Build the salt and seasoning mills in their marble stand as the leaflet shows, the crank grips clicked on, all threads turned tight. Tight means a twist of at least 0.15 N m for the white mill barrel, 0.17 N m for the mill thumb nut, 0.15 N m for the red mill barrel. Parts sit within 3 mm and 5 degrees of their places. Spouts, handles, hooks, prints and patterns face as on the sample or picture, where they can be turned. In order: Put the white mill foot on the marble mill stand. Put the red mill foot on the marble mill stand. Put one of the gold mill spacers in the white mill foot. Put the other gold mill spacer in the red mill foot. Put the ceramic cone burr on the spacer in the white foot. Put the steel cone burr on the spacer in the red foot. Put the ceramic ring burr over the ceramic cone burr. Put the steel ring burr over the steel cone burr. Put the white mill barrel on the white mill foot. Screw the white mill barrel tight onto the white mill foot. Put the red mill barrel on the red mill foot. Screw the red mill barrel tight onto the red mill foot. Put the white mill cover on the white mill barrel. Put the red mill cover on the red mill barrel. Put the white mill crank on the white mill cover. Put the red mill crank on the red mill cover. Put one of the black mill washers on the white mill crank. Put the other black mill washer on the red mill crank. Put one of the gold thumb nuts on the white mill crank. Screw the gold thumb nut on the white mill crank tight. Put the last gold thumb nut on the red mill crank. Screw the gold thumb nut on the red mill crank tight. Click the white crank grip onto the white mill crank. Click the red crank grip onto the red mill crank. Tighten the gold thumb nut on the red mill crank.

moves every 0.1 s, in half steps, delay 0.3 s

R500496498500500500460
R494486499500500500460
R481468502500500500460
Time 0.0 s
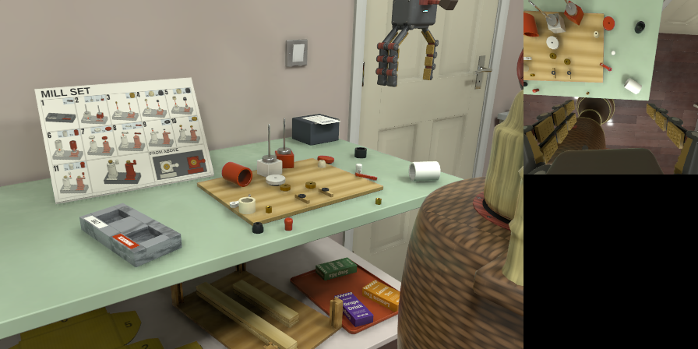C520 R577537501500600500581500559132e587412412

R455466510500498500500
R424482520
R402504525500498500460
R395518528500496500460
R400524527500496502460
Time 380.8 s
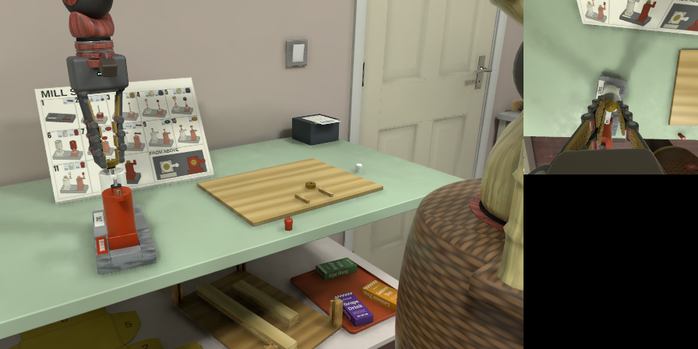C520 R424561449500600500582500557022e515449413

hold
hold
hold
hold
hold
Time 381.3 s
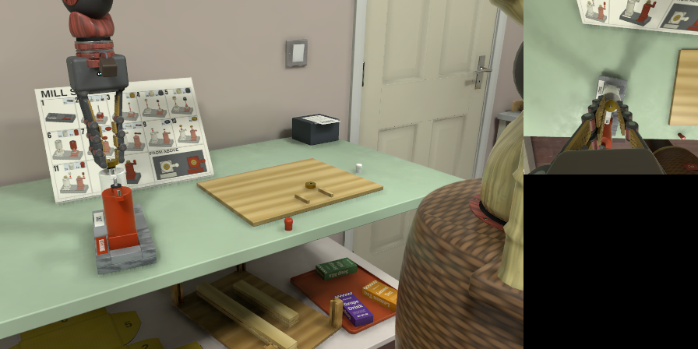C520 R424561449500600500582500557022e515450413

hold
R504500499500502500500
R504506499500506500500
R504508499500520500500
R504510499500534500500
R502510500500540500500
R502510498500538500500
R502510498500526500500
hold
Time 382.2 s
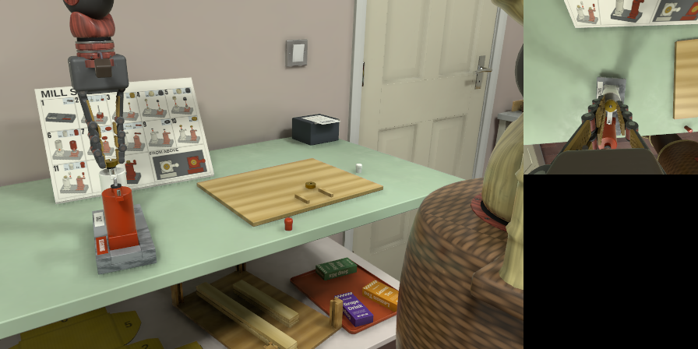C520 R424561449500600501592500538022e514450413

hold
R506516499
R506522499498504500500
R506524499498512500500
R506526499498522500500
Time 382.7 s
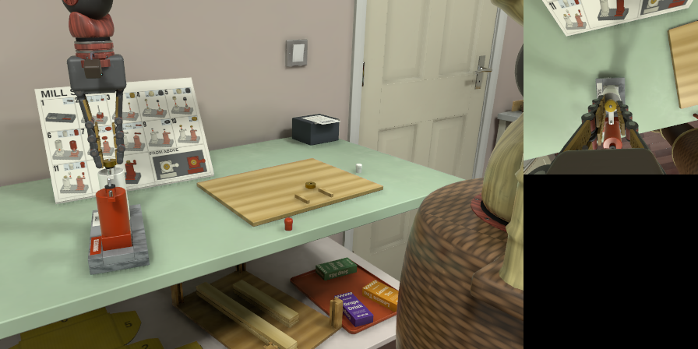C520 R423561449499600501595501531022e514450413

R506524499500528498500
R506524499500530498500
R506524499500526498500
R506522499498520500500
hold
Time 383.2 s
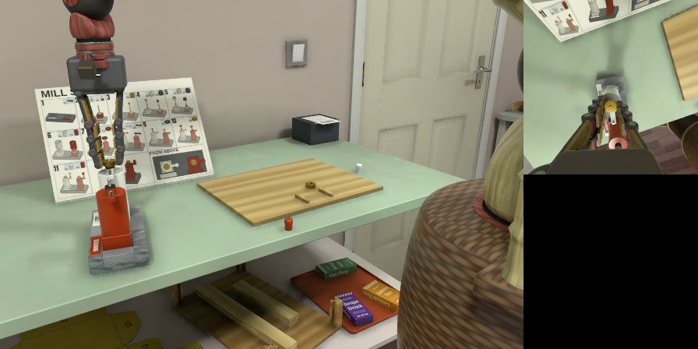C520 R423562449499600501599501512022e514451414

hold
hold
R509510498
R508498500
R508496500
hold
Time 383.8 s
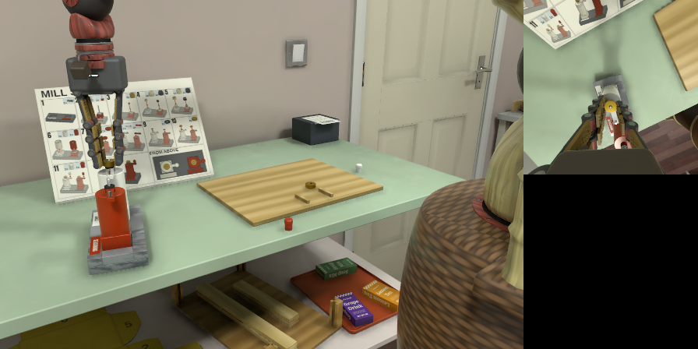C520 R423562449499600500600501506022e514451414

hold
R507496497500502498513
hold
R504496499
hold
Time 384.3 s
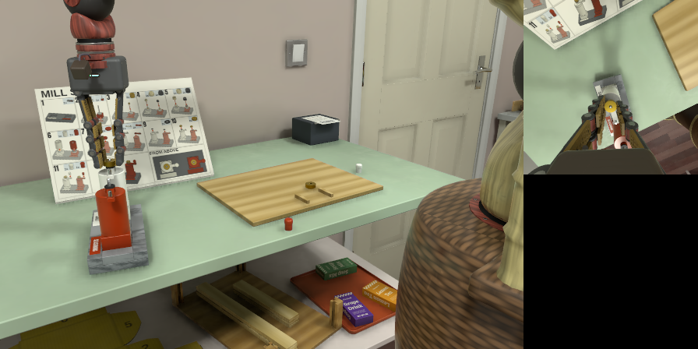C520 R423562449499600500600501506022e515449413

hold
hold
hold
hold
hold
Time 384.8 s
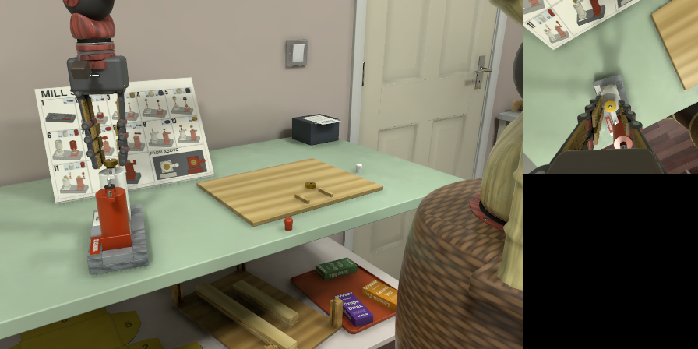C520 R424562449500600500600500505035e515450413

hold
R502470498500500500506
R506446501
R517434506502494502500
R540450515500490500500
R567474529500486500500
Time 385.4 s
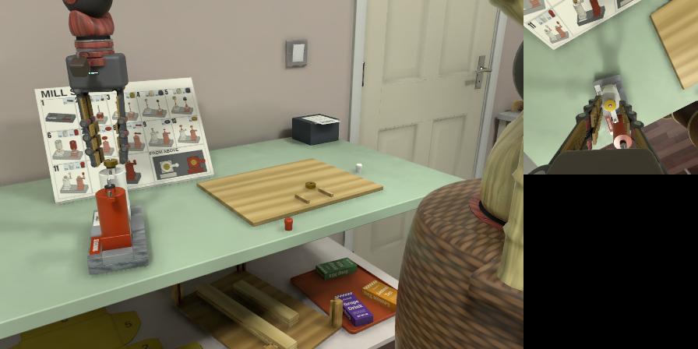C520 R424555449500600500600500506035e516448413

R589498541498482500500
R599518545498480500500
R597522544500482500500
R593526543500482498500
R591528541500482498500
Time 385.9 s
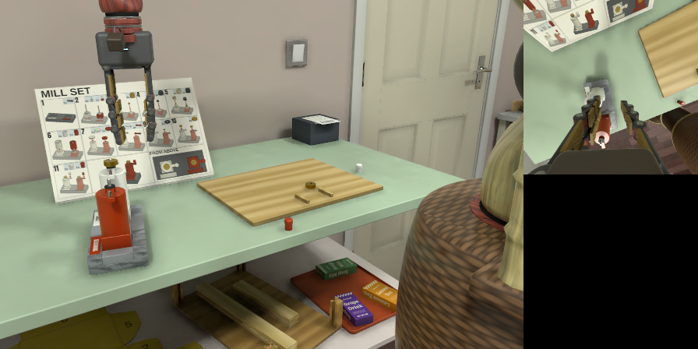C520 R440552457499600499598501519041e527439415

R591528541500480498500
R593528541500480498500
R593526541502482500500
R593528541502482500500
R593528541500482498500
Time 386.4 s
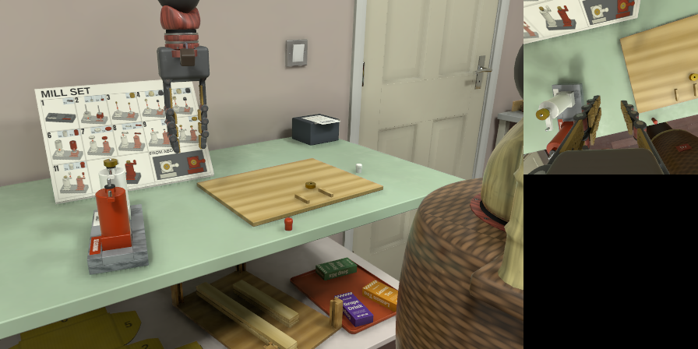C520 R463560468500600499594501535041e538435418

R593526543500482498500
R591526543500482498500
R593528541500482500500
R593528541500480500500
R595528544502480498500
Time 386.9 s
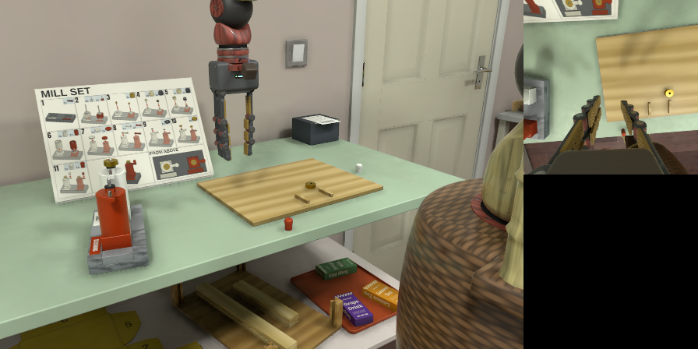C520 R486568479500600500587501549041e548434423

R597530544500480498500
R597530544500480498500
R591530541500482500500
R582528537502484498500
R561526528502486498500
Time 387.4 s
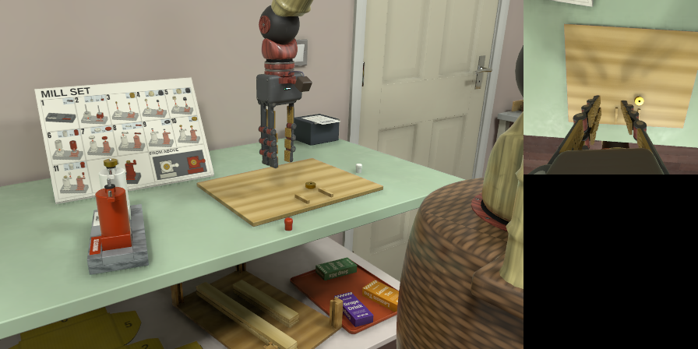C520 R509576491500600499577501564041e556435430

R541528517500490498500
R521522507500494500500
R508514502
hold
R502498498
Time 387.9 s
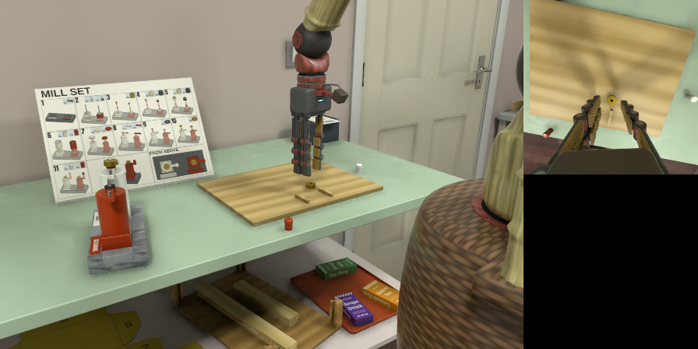C520 R523584497500600499569501572041e560438436

hold
hold
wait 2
R500498498
hold
R500498498
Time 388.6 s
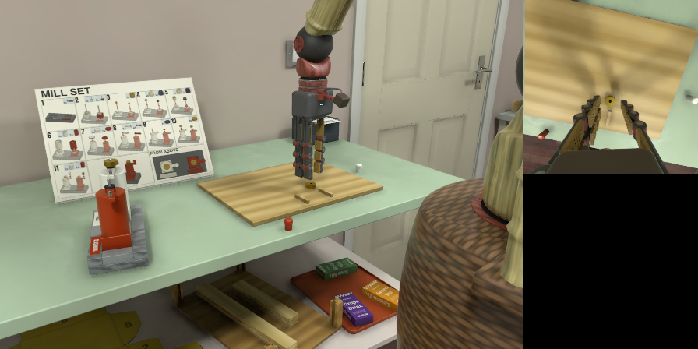C520 R524585497500600499569501572041e560438436

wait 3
R500510498
R500524498502498500500
R500530498
R500524500
R502516498500500500500
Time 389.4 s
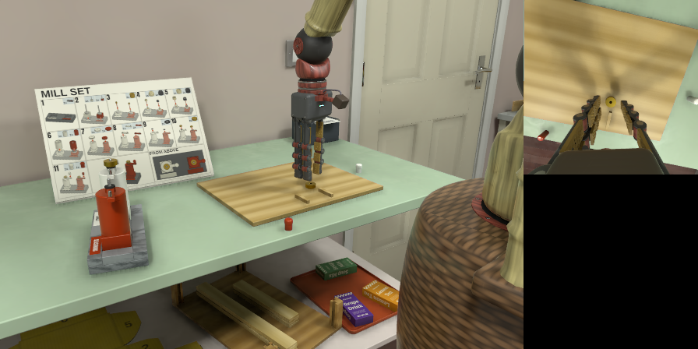C520 R523587497500600500569500572041e559440437

R502512498
hold
hold
hold
R503498497500500500479
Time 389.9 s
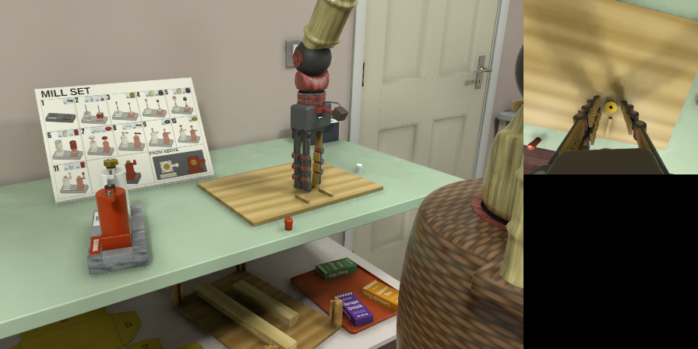C520 R523592497500600500569500573041e558442439

hold
hold
R502496500
hold
hold
hold
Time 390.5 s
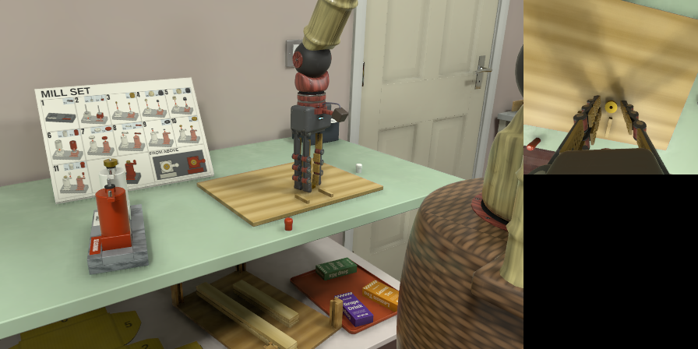C520 R523592497500600500569500573031e558442439

hold
hold
hold
R500470498500492500500
R499442496500480500500
R494416492500470500500
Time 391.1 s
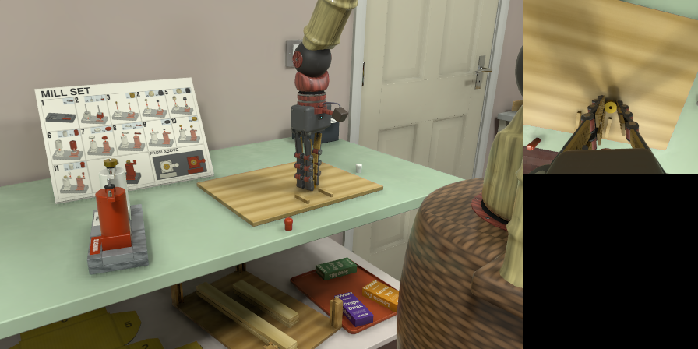C520 R523592497500600500569500573023e558442439

R487410485500464500500
R475410476500460500500
R464418467500460500500
R452430458498460500500
R443444450498460500500
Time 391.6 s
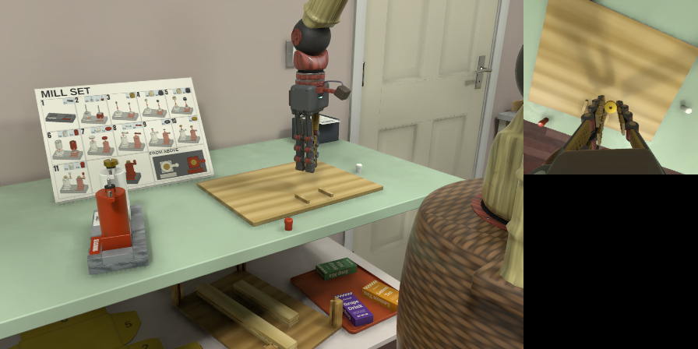C520 R521576495500600500551500586023e561432429

R438460447498460500500
R438474445500462502500
R438482445500464502500
R438484445500464502500
R438484445498464502500
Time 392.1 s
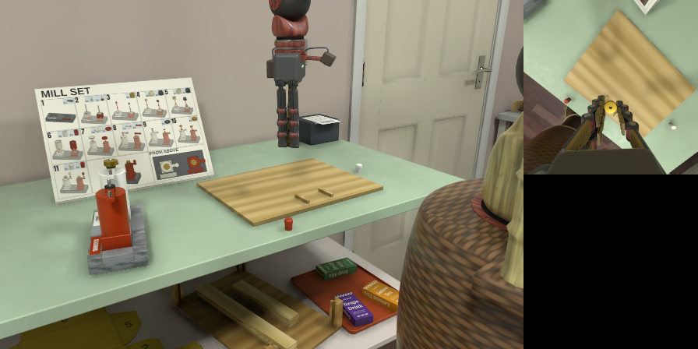C520 R507562483501600500518500598023e559427419

R439484443498464502500
R439484443500464502500
R439484443500464502500
R438484445500464502500
R438484445498464500500
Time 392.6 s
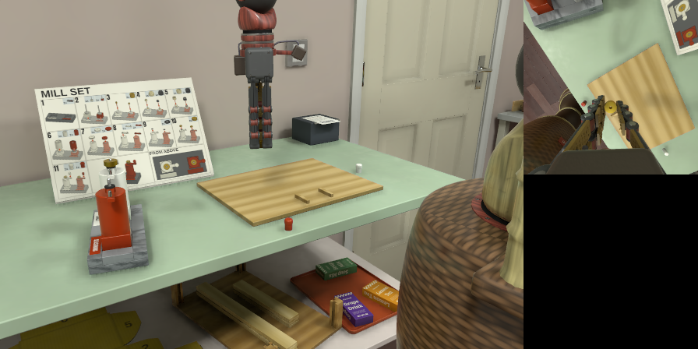C520 R489559468500600500483500598023e554426413

R438484445498464500500
R438484445500464502500
R439484443500464502500
R439484443500464502500
R439482443498464502500
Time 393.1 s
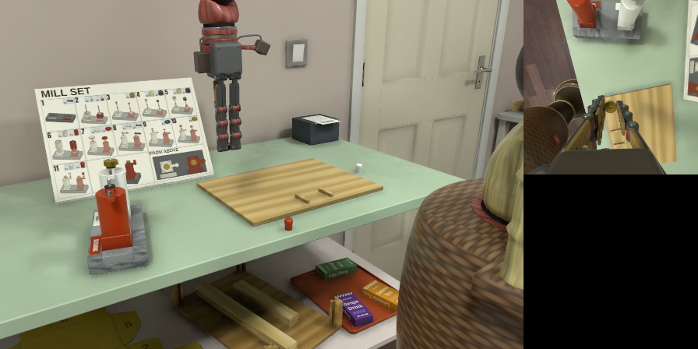C520 R472555453501600501452500588023e548427409

R437482445498464502500
R435484440498462502500
R432484440500460502500
R432482438500460502500
R432482438500460502500
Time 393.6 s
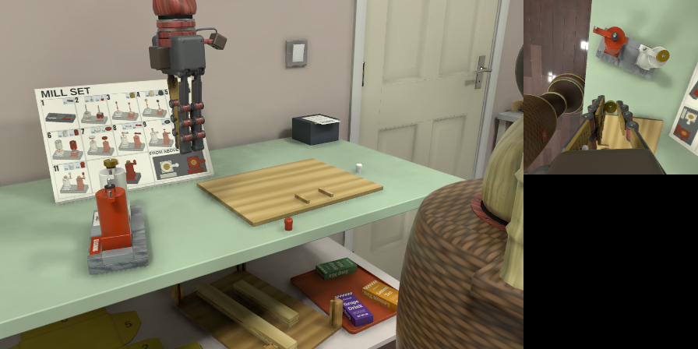C520 R456552439501600500427500568023e540429404

R437486443500462502500
R444490448500466502500
R459500462498472500500
R473506473500480500500
R487508487500488502500
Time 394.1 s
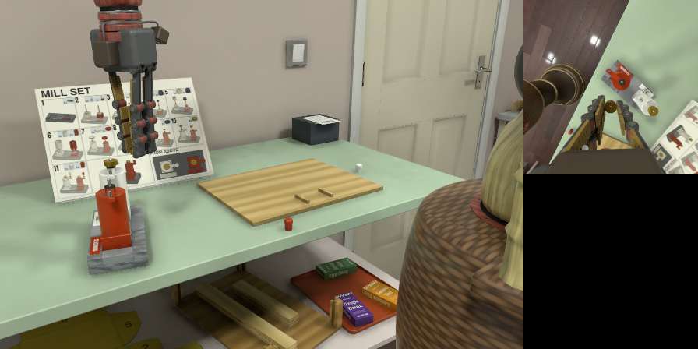C520 R438549423500600501408500539023e530432399

R497504495500488502500
R504502499500458502500
R504498499500424502500
R502496498500404500500
R502496500500400500500
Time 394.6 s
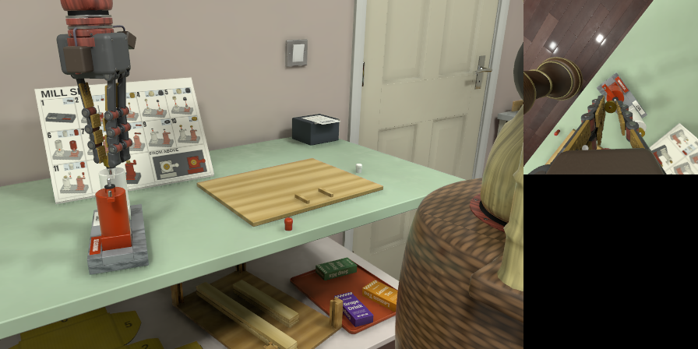C520 R434551420500600500403500526023e527434398

R502498500500400500500
R504496501500400500500
R504494499500400500500
R504494499500406500500
R504496499500438500500
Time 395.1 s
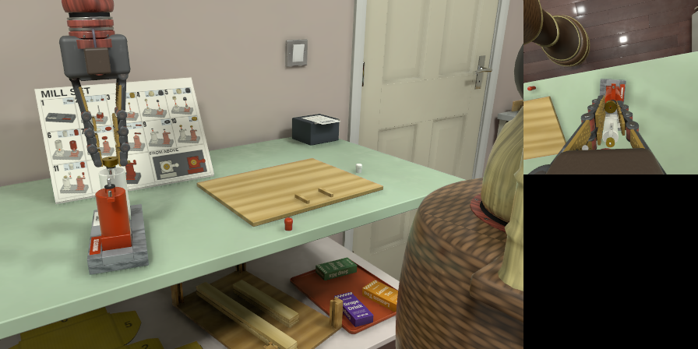C520 R434552420500600500416500445023e527434398

hold
hold
hold
hold
hold
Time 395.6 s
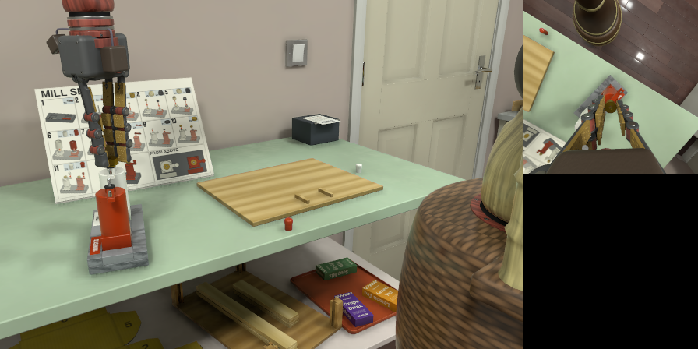C520 R434552420500600500456500410023e527434398

hold
R504494501
hold
hold
R504496499
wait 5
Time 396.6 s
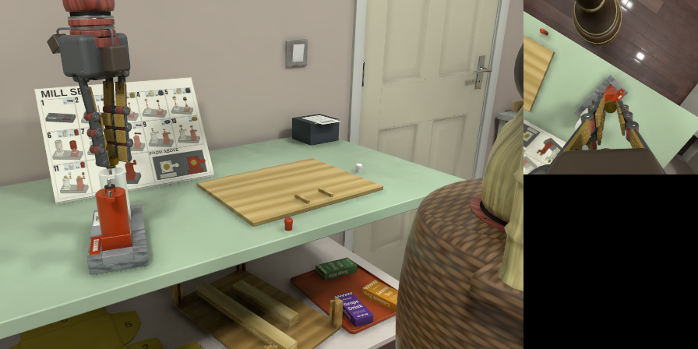C520 R435551420500600500456500410023e527434398

R495510505500498500500
R488522510500496500500
R490528508500496500500
R495522505500498502500
R502518500
R504514499
R504512499
R502510498
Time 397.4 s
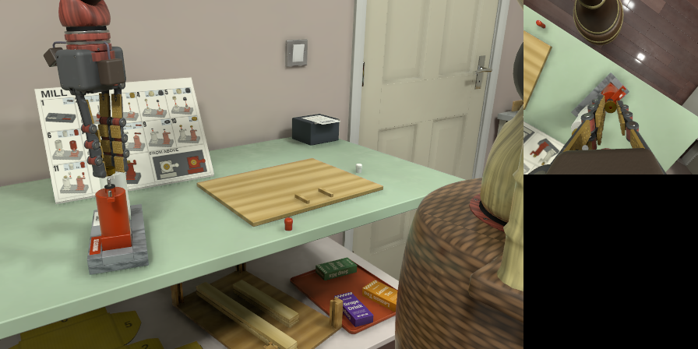C520 R432557422500600500458500409023e523438400

R502506500
hold
hold
R502498498500546500500
R502498498500592500500
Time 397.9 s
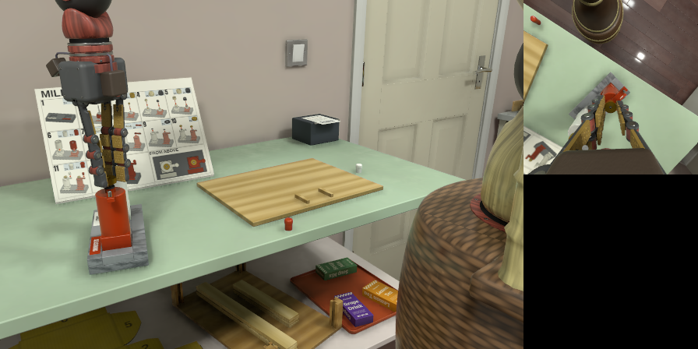C520 R432561422500600500458500409023e522439400

R502498498500616500500
R502498498500618500500
R502498500500620500500
R504498501500620500500
R504498501500620500500
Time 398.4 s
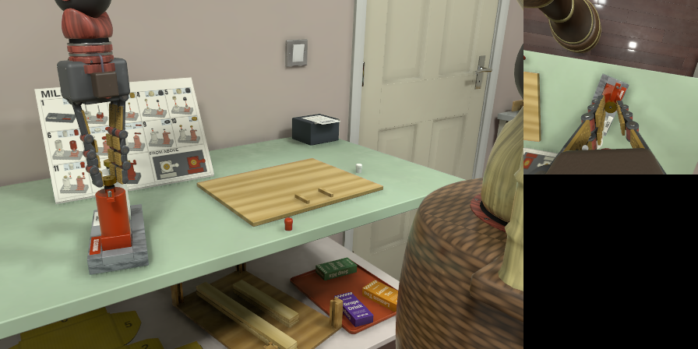C520 R432561421500600500409500459023e522439400

R504498501502620500500
R504498501502618500500
R504498499500618500500
R504500499500618500500
R504500501500620500500
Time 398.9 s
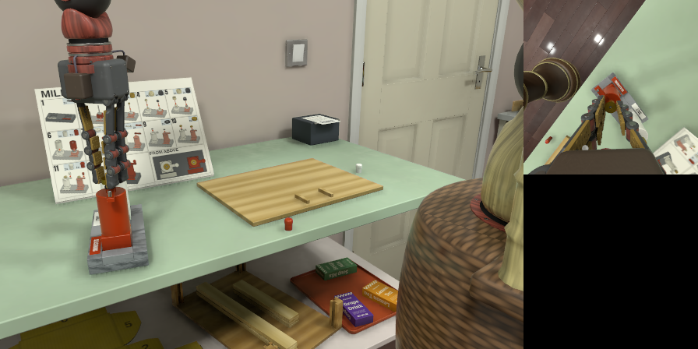C520 R432561422500600501419499559023e522439400

R504498501500620500500
R504498501500620502500
R504498499500618502500
R504498499500618500500
R504500499500620500500
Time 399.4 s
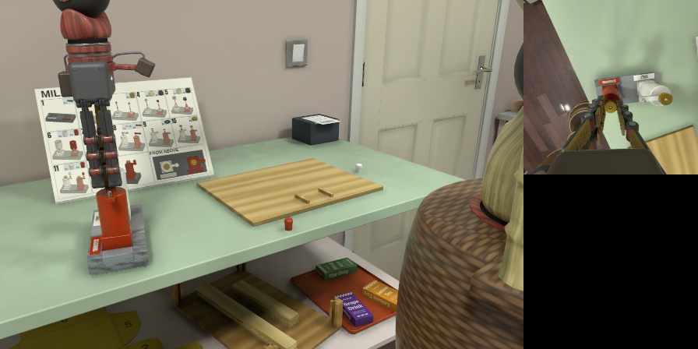C520 R432561422500600501500499600023e522439400

R504500499500620500500
R504498499500618502500
R504498499500618502500
R504498499500620500500
R505498497500620500500
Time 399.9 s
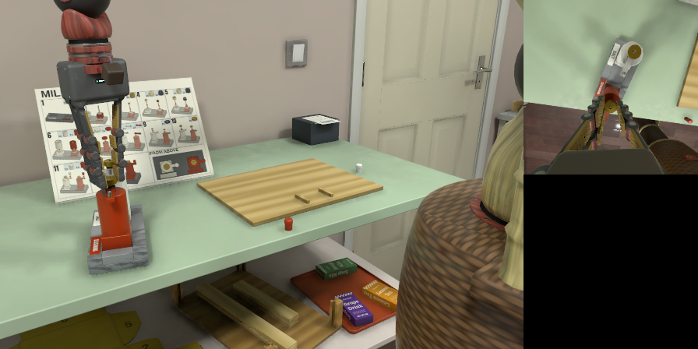C520 R432561422500600501591500541023e522439400

R503498497500620500500
R504498499500618502500
R502498498500618502500
R502498498500620500500
R502498498500620500500
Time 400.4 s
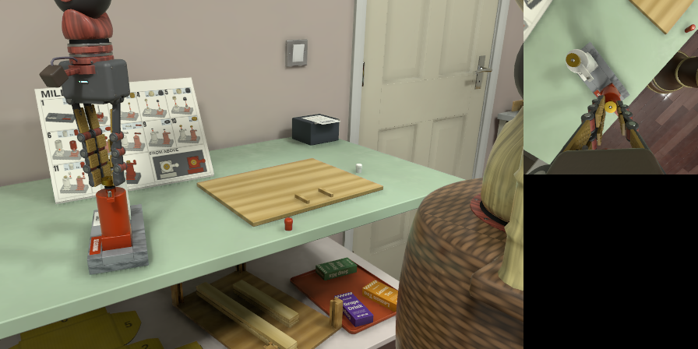C520 R432561422500600500587500450023e522439400

R502498498500612500500
R502498498502572500500
R502498498500530500500
hold
hold
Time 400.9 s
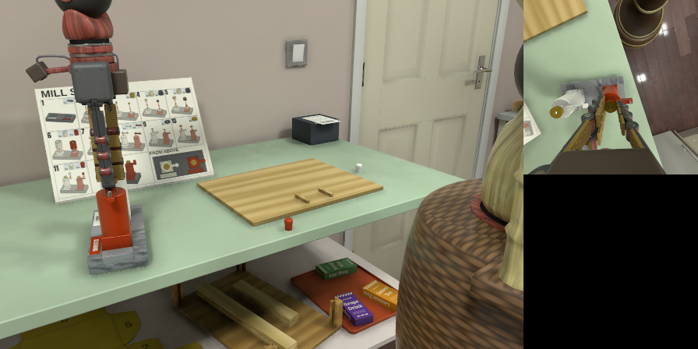C520 R432561422500600500505500400023e521439400

R504498499500498500511
hold
hold
hold
hold
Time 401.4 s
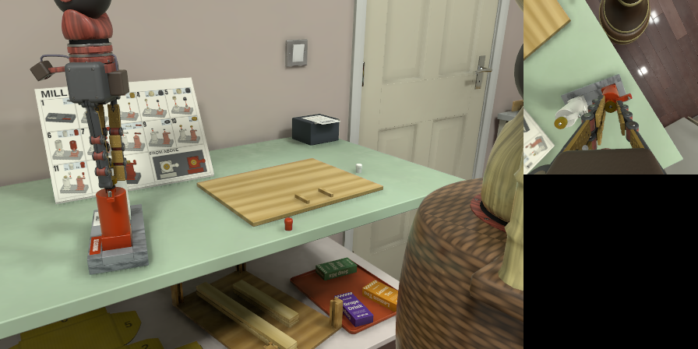C520 R432561422500600500499500400025e521439400

hold
R502496500500492502500
R502496500500454500500
R502496498500412500500
R502496498500386500500
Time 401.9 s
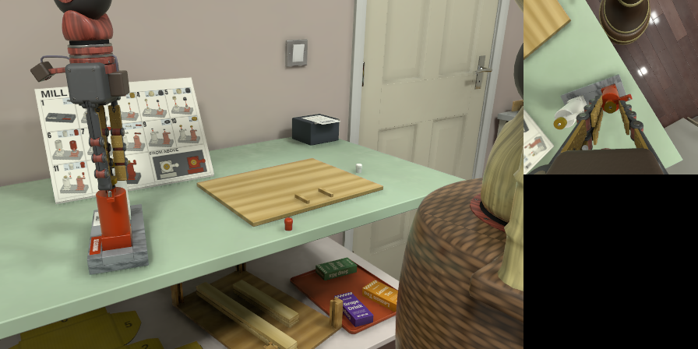C520 R432561422500600500501500400034e522439400

R504496499500382500500
R504496501500382500500
R502496500500382500500
R502496500500380500500
R502496498500380500500
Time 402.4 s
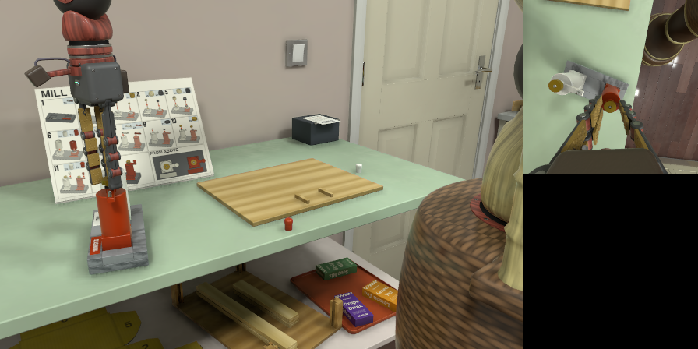C520 R432561422500600501586500448034e521439400

R504494499500382500500
R504494501500382500500
R504496501500382500500
R504498501500382500500
R502496498500382498500
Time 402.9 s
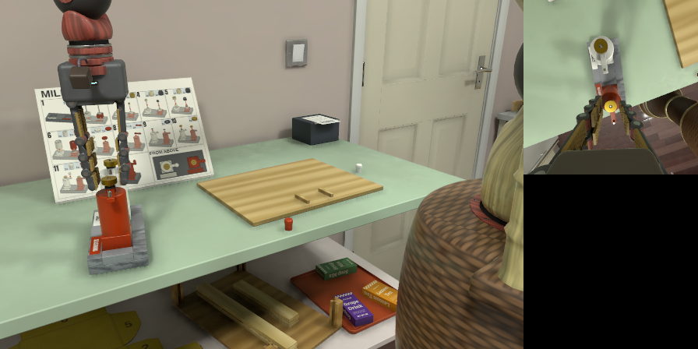C520 R432561422500600501592500539034e522438400

R502496498500380498500
R502496498500380500500
R504496501500382500500
R504494501500382500500
R504496501500382500500
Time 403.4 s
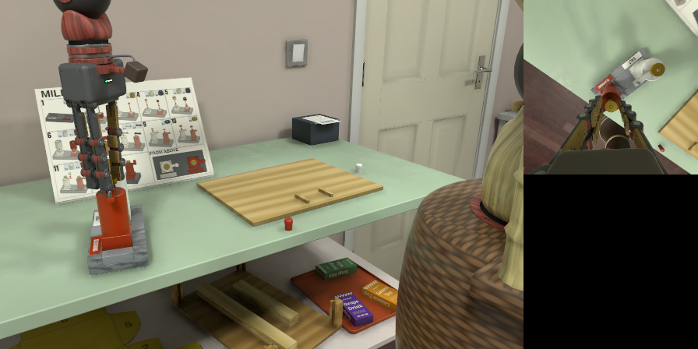C520 R432561422500600501513499599034e522438400

R502496500500382500500
R502496498500382500500
R502496498500382500500
R504496499500382500500
R504496501500380500500
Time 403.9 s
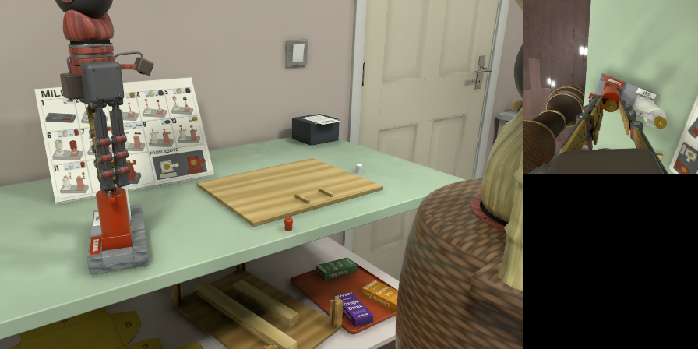C520 R432561422499600500421499561034e522438400

R502496500500380500500
R502496498500382500500
R502496498500382500500
R504496499500382500500
R504496501500390500500
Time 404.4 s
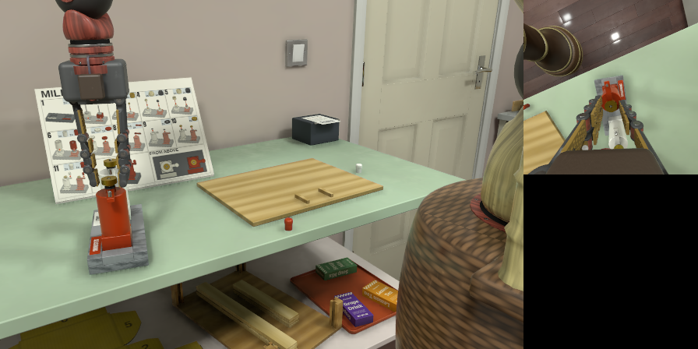C520 R432561422500600500412500453034e521438400

R504496501500428500500
R502496498500470500500
R502496498
hold
R504496501500500500487
